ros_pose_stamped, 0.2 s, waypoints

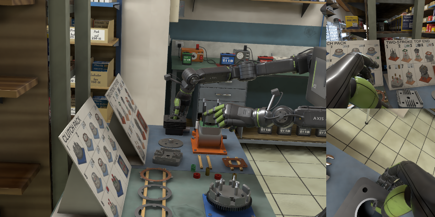R 671 -219 58, 19 33 -92, 7 -94 -32, 24, tips 16 28 124, 22 67 125, 4 68 125, -12 67 121, -28 64 109. L 539 305 214, 47 -63 -62, -86 -16 -48, 67, tips 15 9 124, 15 -103 125, 6 -43 74, -10 -40 66, -21 -39 60. Base. Camera 733 1591 611, 0 -96 -27, -100 -1 5
right_pose: {position: {x: 0.6711, y: -0.2188, z: 0.0576}, orientation: {x: -0.981, y: -0.020, z: -0.100, w: 0.166}}
right_gripper: {position: 0.0244}
right_thumb: {thumb_x: 0.0161, thumb_y: 0.0283, thumb_z: 0.1238}
right_index: {index_x: 0.0220, index_y: 0.0674, index_z: 0.1249}
right_middle: {middle_x: 0.0044, middle_y: 0.0680, middle_z: 0.1252}
right_ring: {ring_x: -0.0121, ring_y: 0.0668, ring_z: 0.1213}
right_little: {little_x: -0.0278, little_y: 0.0638, little_z: 0.1092}
left_pose: {position: {x: 0.5395, y: 0.3050, z: 0.2141}, orientation: {x: 0.628, y: -0.646, z: 0.430, w: 0.057}}
left_gripper: {position: 0.0669}
left_thumb: {thumb_x: 0.0154, thumb_y: 0.0089, thumb_z: 0.1240}
left_index: {index_x: 0.0151, index_y: -0.1026, index_z: 0.1247}
left_middle: {middle_x: 0.0062, middle_y: -0.0434, middle_z: 0.0739}
left_ring: {ring_x: -0.0096, ring_y: -0.0401, ring_z: 0.0659}
left_little: {little_x: -0.0214, little_y: -0.0388, little_z: 0.0596}
base: {forward: 0.0000, left: 0.0000, turn_left: 0.000}

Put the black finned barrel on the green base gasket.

right_pose: {position: {x: 0.6726, y: -0.2189, z: 0.0748}, orientation: {x: -0.979, y: -0.016, z: -0.107, w: 0.173}}
right_gripper: {position: 0.0096}
right_thumb: {thumb_x: 0.0203, thumb_y: 0.0671, thumb_z: 0.1048}
right_index: {index_x: 0.0205, index_y: 0.0446, index_z: 0.1169}
right_middle: {middle_x: 0.0047, middle_y: 0.0532, middle_z: 0.1199}
right_ring: {ring_x: -0.0116, ring_y: 0.0608, ring_z: 0.1195}
right_little: {little_x: -0.0277, little_y: 0.0646, little_z: 0.1092}
left_pose: {position: {x: 0.5408, y: 0.3049, z: 0.2137}, orientation: {x: 0.628, y: -0.647, z: 0.430, w: 0.056}}
left_gripper: {position: 0.0670}
left_thumb: {thumb_x: 0.0153, thumb_y: 0.0095, thumb_z: 0.1233}
left_index: {index_x: 0.0151, index_y: -0.1026, index_z: 0.1250}
left_middle: {middle_x: 0.0062, middle_y: -0.0431, middle_z: 0.0737}
left_ring: {ring_x: -0.0097, ring_y: -0.0415, ring_z: 0.0647}
left_little: {little_x: -0.0213, little_y: -0.0389, little_z: 0.0596}
base: {forward: -0.0002, left: 0.0002, turn_left: 0.000}
